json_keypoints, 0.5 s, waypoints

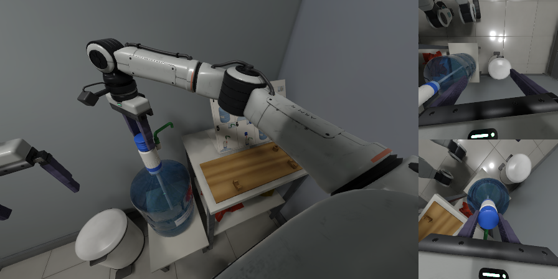R 562 -26 183, 0 0 -100, 89 45 0, 52. L 504 249 155, 0 0 -100, 0 100 0, 128. Base. Head -30 41. Camera 143 -42 507, 65 -37 -66, -50 -87 0
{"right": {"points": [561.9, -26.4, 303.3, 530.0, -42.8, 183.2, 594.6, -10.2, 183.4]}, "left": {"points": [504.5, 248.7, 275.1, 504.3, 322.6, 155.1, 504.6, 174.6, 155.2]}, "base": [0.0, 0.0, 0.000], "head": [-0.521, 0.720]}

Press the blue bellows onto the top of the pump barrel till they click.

{"right": {"points": [562.1, -26.5, 309.5, 522.4, -46.5, 189.4, 602.3, -6.6, 189.6]}, "left": {"points": [504.0, 248.4, 274.7, 503.9, 322.3, 154.7, 504.1, 174.3, 154.8]}, "base": [0.1, 0.0, 0.000], "head": [-0.520, 0.721]}
